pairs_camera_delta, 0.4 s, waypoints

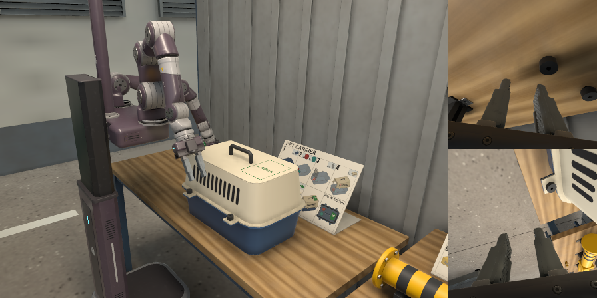R -89 88 1135, 31 95 -6, 88 -26 39, 34. L -33 65 2004, 37 88 28, 9 -33 94, 34. Base. Camera 780, 0 -94 -33

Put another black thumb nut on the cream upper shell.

R: position x=+0 y=+0 z=-1 rotation rx=+0.4 ry=-0.1 rz=+0.2 | L: position x=+0 y=+0 z=+0 rotation rx=+0.3 ry=-0.2 rz=+0.1 | base forward=+59 left=+61 turn_left=+0.0
